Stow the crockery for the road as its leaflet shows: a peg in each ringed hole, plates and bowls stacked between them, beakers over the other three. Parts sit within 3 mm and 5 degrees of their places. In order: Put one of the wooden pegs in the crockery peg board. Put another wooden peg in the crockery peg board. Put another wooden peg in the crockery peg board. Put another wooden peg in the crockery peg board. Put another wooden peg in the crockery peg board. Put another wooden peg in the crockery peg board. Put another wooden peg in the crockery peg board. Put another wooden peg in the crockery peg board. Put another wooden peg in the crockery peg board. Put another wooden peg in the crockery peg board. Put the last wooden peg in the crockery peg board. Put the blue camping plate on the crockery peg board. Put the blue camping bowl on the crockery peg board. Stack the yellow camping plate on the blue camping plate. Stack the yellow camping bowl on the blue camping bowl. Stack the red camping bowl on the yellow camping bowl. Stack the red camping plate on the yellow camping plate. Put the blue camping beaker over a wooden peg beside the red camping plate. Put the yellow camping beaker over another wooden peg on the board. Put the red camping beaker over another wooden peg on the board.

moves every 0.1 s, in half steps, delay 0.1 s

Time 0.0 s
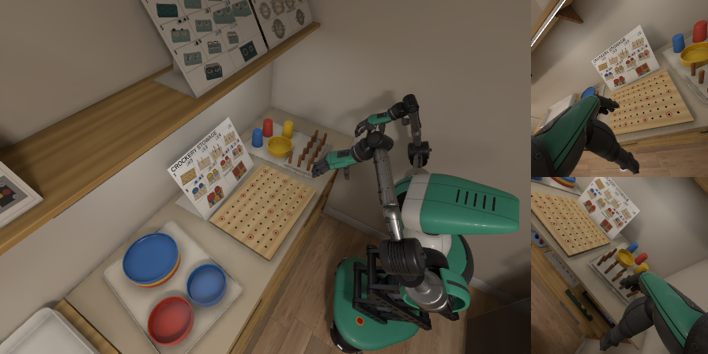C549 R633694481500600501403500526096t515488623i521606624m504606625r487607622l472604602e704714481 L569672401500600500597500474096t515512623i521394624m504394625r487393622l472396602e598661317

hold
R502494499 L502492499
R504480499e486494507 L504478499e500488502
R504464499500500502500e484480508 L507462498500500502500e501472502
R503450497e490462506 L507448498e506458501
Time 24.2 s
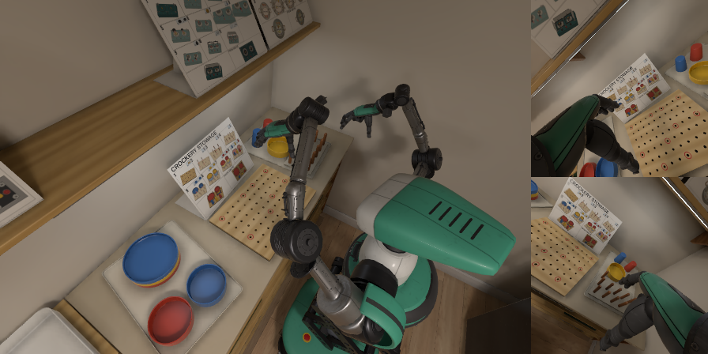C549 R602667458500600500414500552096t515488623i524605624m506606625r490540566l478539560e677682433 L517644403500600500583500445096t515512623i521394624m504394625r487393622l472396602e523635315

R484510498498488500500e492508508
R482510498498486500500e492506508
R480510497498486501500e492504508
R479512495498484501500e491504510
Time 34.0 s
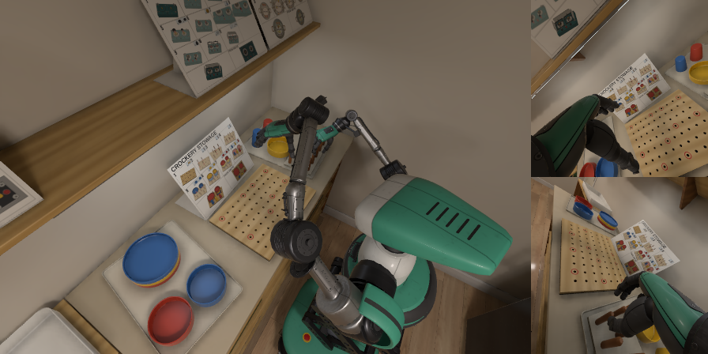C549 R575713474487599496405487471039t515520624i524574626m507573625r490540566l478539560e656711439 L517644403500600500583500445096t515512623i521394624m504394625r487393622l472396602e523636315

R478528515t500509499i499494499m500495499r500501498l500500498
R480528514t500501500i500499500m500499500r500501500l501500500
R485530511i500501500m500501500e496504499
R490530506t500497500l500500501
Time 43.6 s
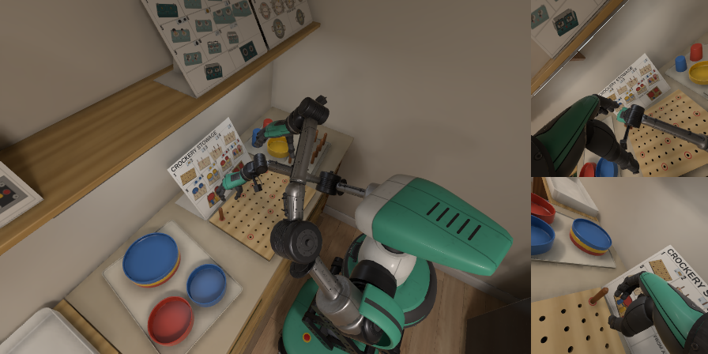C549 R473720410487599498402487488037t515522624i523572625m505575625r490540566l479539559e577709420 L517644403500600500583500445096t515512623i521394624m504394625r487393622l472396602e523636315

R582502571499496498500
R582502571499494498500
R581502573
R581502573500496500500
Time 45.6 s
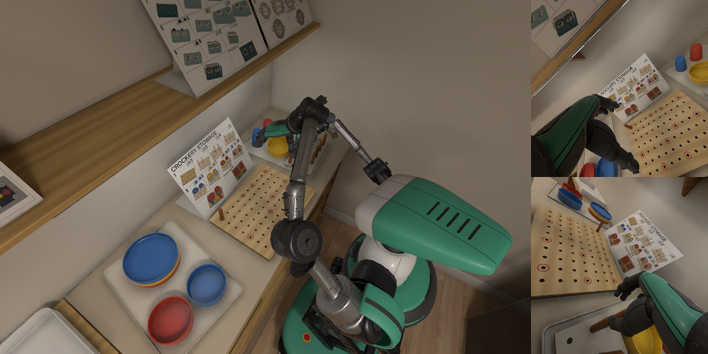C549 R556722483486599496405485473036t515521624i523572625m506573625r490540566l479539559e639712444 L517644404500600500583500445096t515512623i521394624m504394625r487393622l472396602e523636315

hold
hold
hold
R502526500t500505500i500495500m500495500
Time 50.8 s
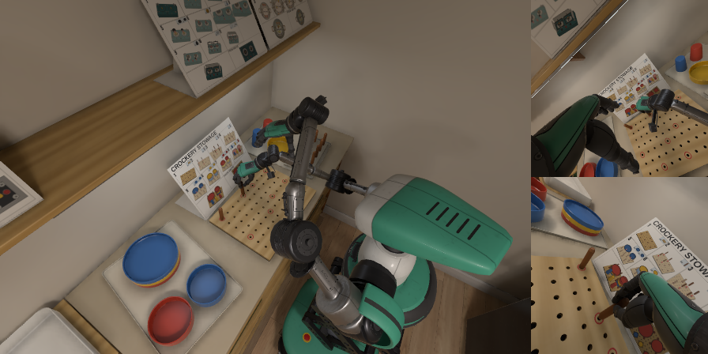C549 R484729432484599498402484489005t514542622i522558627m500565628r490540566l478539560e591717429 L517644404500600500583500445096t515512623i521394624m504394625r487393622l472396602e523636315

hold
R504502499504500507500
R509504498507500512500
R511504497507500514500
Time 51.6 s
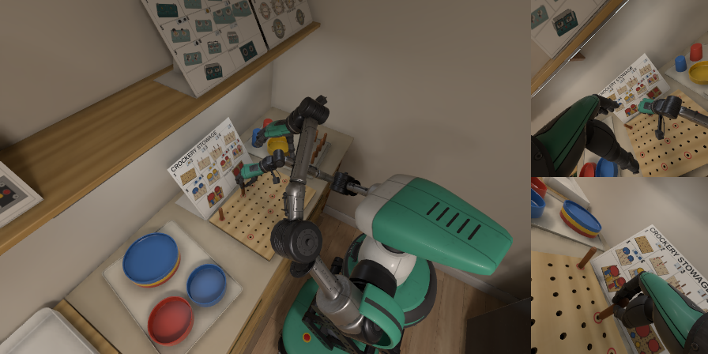C549 R485730432474597504404475488005t514542622i522558627m500565628r490540566l478539560e597722430 L517644403500600500583500445096t515512623i521394624m504394625r487393622l472396602e523636315

hold
R498502500
R499506498
R500512498
R500516500
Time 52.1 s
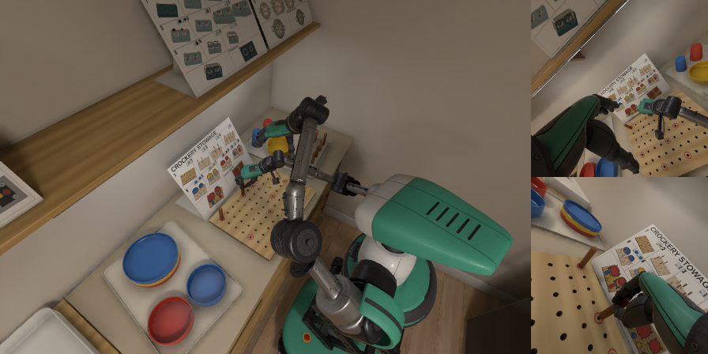C549 R485731432474597504404475488005t514542622i522558627m500565628r490540566l478539560e597722430 L517644403500600500583500445096t515512623i521394624m504394625r487393622l472396602e523636315

R500516502
R500514500
R502510499
hold
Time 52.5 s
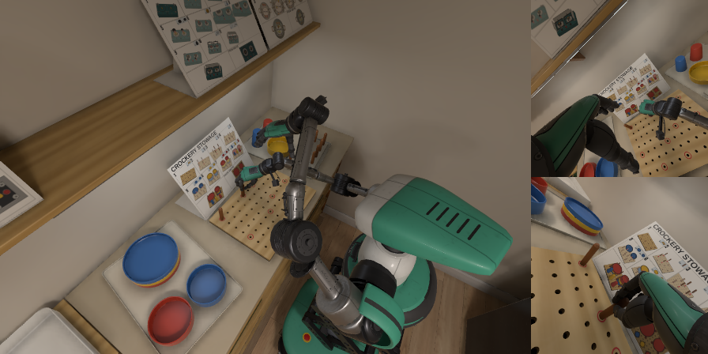C549 R485734432474597504404475488005t514542622i522558627m500565628r490540566l478539560e598723430 L517644403500600500583500445096t515512623i521394624m504394625r487393622l472396602e523636315

hold
hold
R500500500t499507497m502492497
Rt500502499i500499500m501497499
R500498500t500499500i500501500m500501500
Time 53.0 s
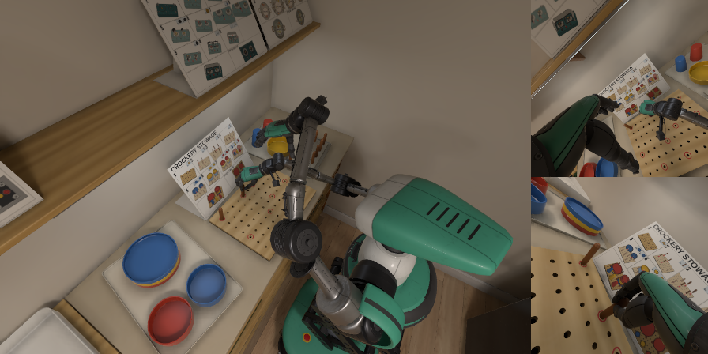C549 R485734432474597504404475488005t514542622i522558627m500565628r490540566l478539560e598724430 L517644403500600500583500445096t515512623i521394624m504394625r487393622l472396602e523636315

Rt500499500i500502500
Rt500498500i499503500m500501500
R500494500t500497500i499503500m499502500
R500462500t500493501i499507500m500505499
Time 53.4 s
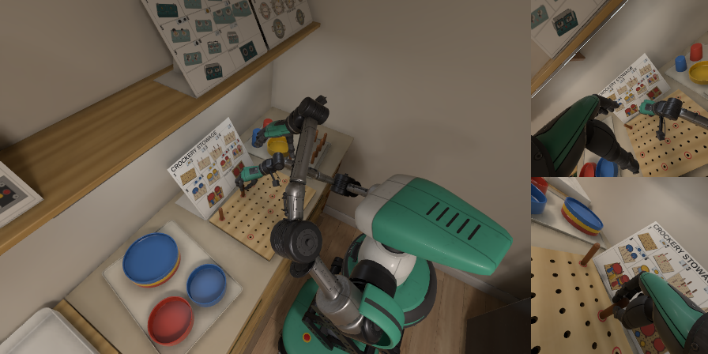C549 R485734432475597504404475488009t514540623i522559627m500567628r490540566l478539560e598723430 L517644403500600500583500445096t515512623i521394624m504394625r487393622l472396602e523636315

R505430505t501486501i501512499m503509498
R527430523498498500500t501486502i502511499m503506498
R555452544499496498500t501489501i502507499m504501499
R574476561499496496500m504498499
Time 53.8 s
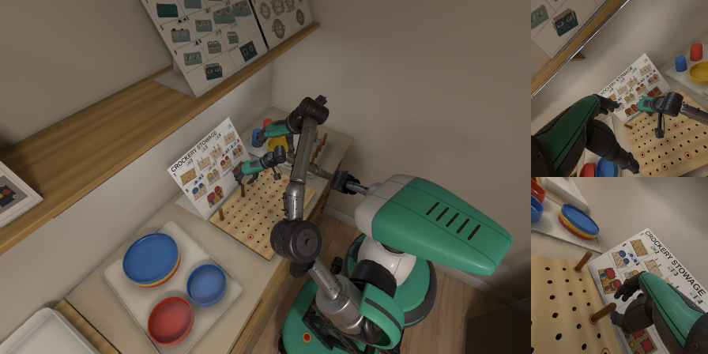C549 R487723434475597503404475488030t514528624i522570626m502575626r490540566l478539560e597719432 L517644403500600500583500445096t515512623i521394624m504394625r487393622l472396602e523636315

R581492567499494496500
R580500569497494495500i501500500m502499499
R580500569497494495500t500499500m501499500e564492526
R582500569
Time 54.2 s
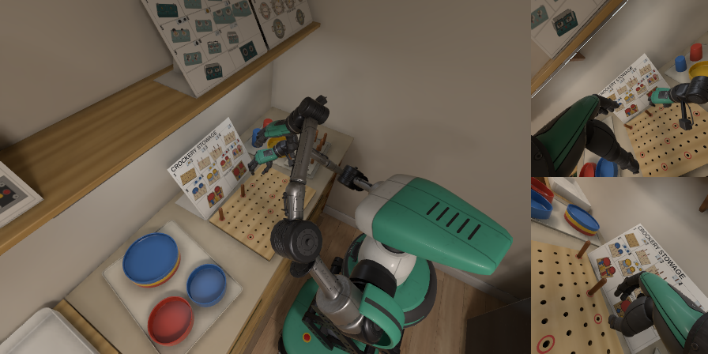C549 R503720447477597502404477484035t515523624i523573626m506573625r490540566l478539560e609718438 L517644404500600500583500445096t515512623i521394624m504394625r487393622l472396602e523636315

R582500569499496496500
R580500569499494496500
R580500569499494496500
R581500567499494496500
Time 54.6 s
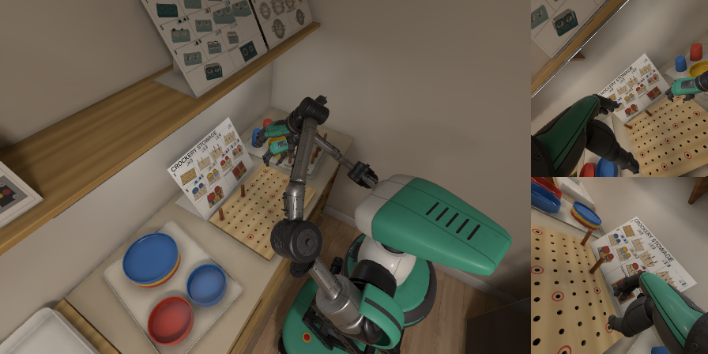C549 R521720461479598500404480481036t515522624i524572626m506572625r490540566l478539560e621716442 L517644403500600500583500445096t515512623i521394624m504394625r487393622l472396602e523636315

R583502567497496495500
R581500567497496495500
R580500569499494496500
R580500569499494496500
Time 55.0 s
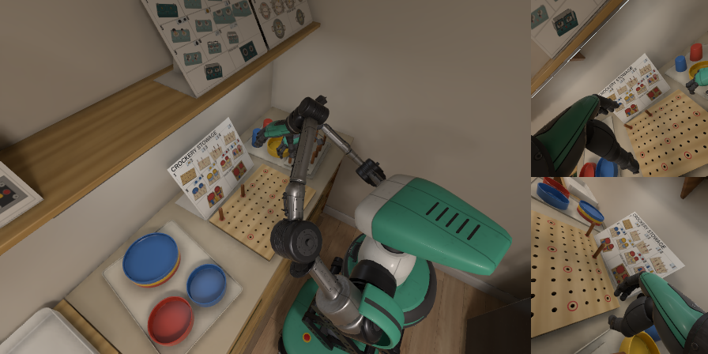C549 R538720476482598498404482478036t515522624i524572626m506572625r490540566l478539560e631714444 L517644403500600500583500445096t515512623i521394624m504394625r487393622l472396602e523636315

R581500567499496496500
R581500567499496496500
R577500566499494496500
R565508555
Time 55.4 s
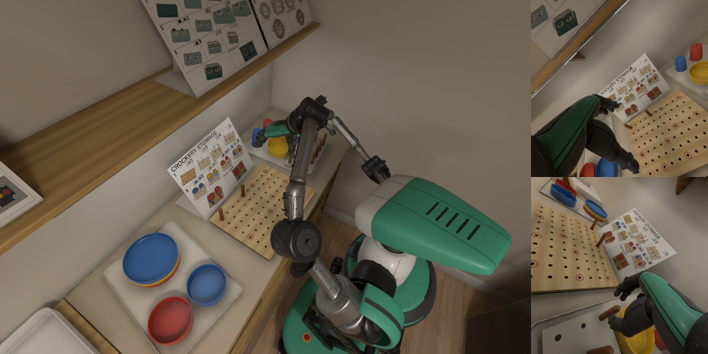C549 R555720490484599497405484474036t515522624i524572626m506572625r490540566l478539560e636709445 L517644403500600500583500445096t515512623i521394624m504394625r487393622l472396602e523636315

R546516538501498496500
R524514520
hold
hold
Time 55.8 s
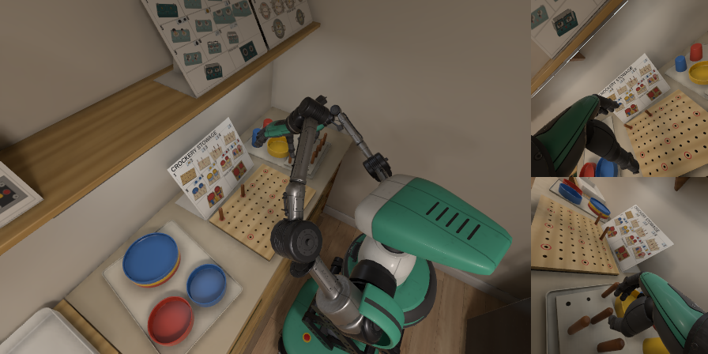C549 R565723499486599496405486472036t515522624i524572626m506572625r490540566l478539560e636707446 L517644404500600500583500445096t515512623i521394624m504394625r487393622l472396602e523636315

hold
R502530500t500505500i500494500m500495500
R503556503
R503558503i500494500m500495500
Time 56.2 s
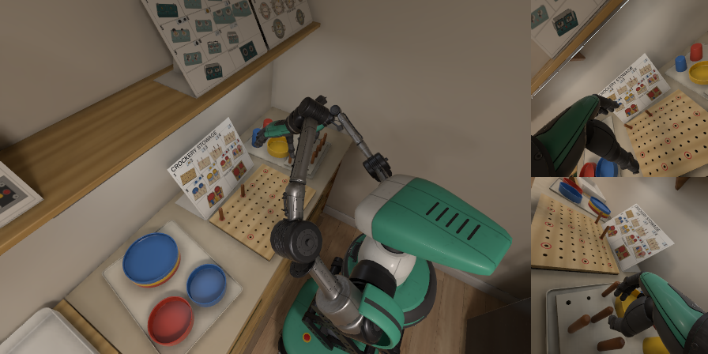C549 R565725499487599497405486472034t515523624i524571626m506571626r490540566l478539560e637707446 L517644403500600500583500445096t515512623i521394624m504394625r487393622l472396602e523636315

R500540502t500501500i500499500m500499500
R498522500t501505499i499496499m500497499r500500499l501500499
Rt500501500i500498500m500498500r501500500
R500500498t500503499i500497499m500498499
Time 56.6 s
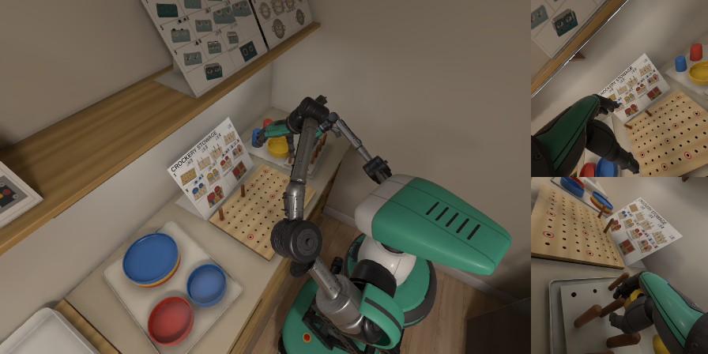C549 R566734499487599497405486472024t515527624i524566626m506567625r490540566l479539560e638711444 L517644404500600500583500445096t515512623i521394624m504394625r487393622l472396602e523636315

Rt501510497i499494498m500495498r500500498l500500498
Rt500505501i497496500m498496501r499500500l500500501
Rt500506501i498496500m498495500l500500501
Rt499503502i498496500m498496501r500500501
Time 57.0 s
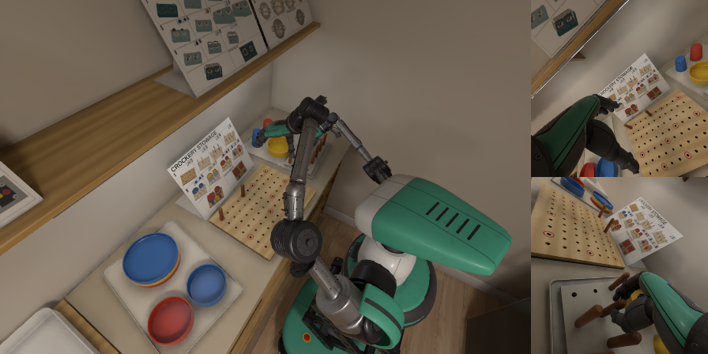C549 R566734499487599497405486472013t516534623i523561624m506562624r490540565l479539558e638711444 L517644403500600500583500445096t515512623i521394624m504394625r487393622l472396602e523636315

Rt499505501i499496500m499494499
Rt499507500i499496500m499494499
Rt499512498m500492497
Rt500518495m500492496
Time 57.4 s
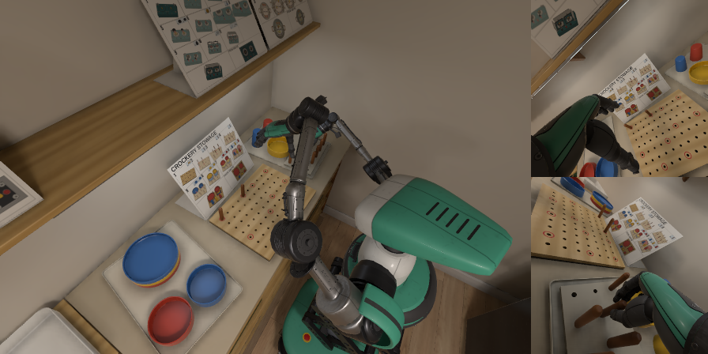C549 R566734499487599497405486472012t515533626i521559626m503559626r490540566l479539560e638711444 L517644403500600500583500445096t515512623i521394624m504394625r487393622l472396602e523636315

Rt500519495
hold
hold
R500486500
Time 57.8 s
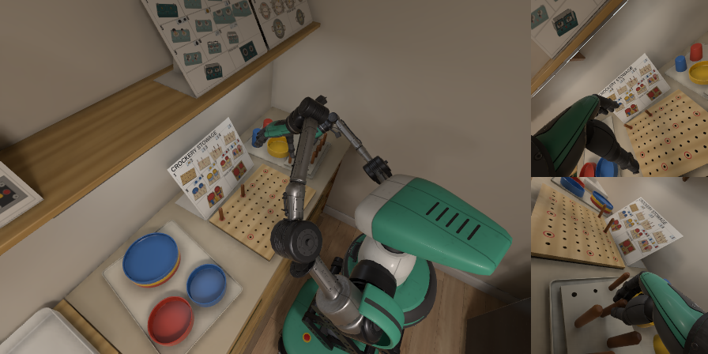C549 R566734499487599497405486472009t515537626i521561626m502560626r490540566l479539560e638711444 L517644403500600500583500445096t515512623i521394624m504394625r487393622l472396602e523636315

R500470500
R500458500
R497456495
R482468471500502500500e515494499
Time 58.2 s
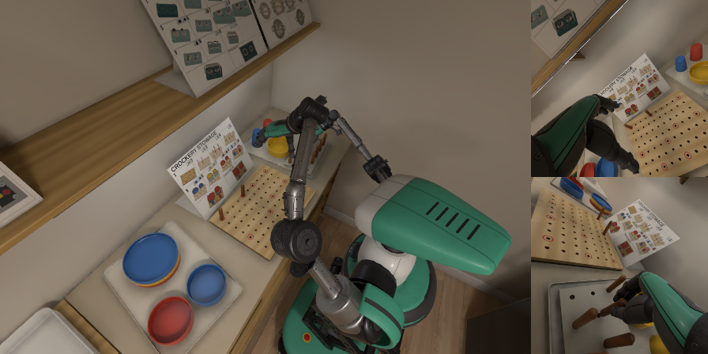C549 R566729499487599497405486472009t515537626i521561626m502560626r490540566l479539560e637709445 L517644404500600500583500445096t515512623i521394624m504394625r487393622l472396602e523636315

R467482443500506500500e531510491
R456492417498510500500
R449494405498512501500
R445496402500512502500
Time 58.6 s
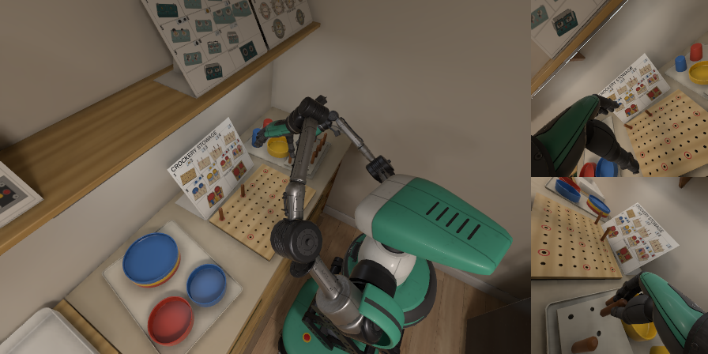C549 R559724489487599497404487476009t515537626i521561626m502560626r490540566l479539560e642710444 L517644404500600500583500445096t515512623i521394624m504394625r487393622l472396602e523636315

R445498402500512502500
R445496404498512501500
R443496404498512501500
R443496402500512500500
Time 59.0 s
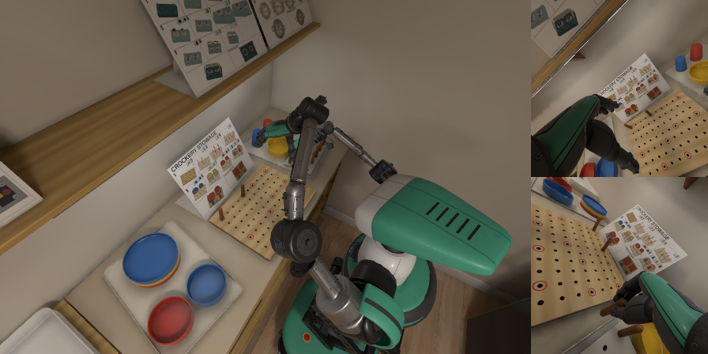C549 R548724468486599498402486485009t515537626i521561626m502560626r490540566l479539560e645714442 L517644403500600500583500445096t515512623i521394624m504394625r487393622l472396602e523636315

R443496402500512500500
R445496402500512502500
R445496402500512502500
R443496402500510502500
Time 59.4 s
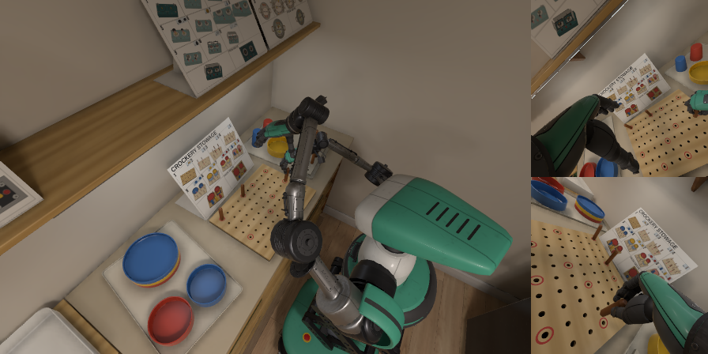C549 R536724448486599500401486494009t515537626i521561626m502560626r490540566l479539560e640717441 L517644403500600500583500445096t515512623i521394624m504394625r487393622l472396602e523636315

R443496402500510500500
R445498402500512500500
R445496402500512500500
R445496402500512500500
